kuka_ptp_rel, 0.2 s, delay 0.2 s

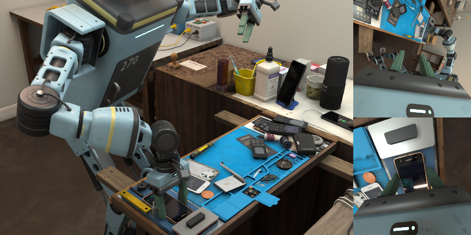R joints 97 67 -89 106 -111 70 58, 489 -389 788, 16 -5 -99, -27 -96 0, 70. L joints 93 72 -42 122 122 -76 -135, 412 225 1089, 9 -72 -69, -14 -70 70, 41. Torso joints 400. Base. Camera 945 -1145 1535, -45 76 -47, 86 51 0

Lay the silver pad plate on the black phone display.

R: PTP_REL {A1 0.41, A2 0.00, A3 0.31, A4 0.08, A5 0.38, A6 0.61, A7 -0.16}
R: GRIP(82.0)
L: PTP_REL {A1 -0.02, A2 0.06, A3 0.02, A4 0.03, A5 0.04, A6 0.02, A7 -0.03}
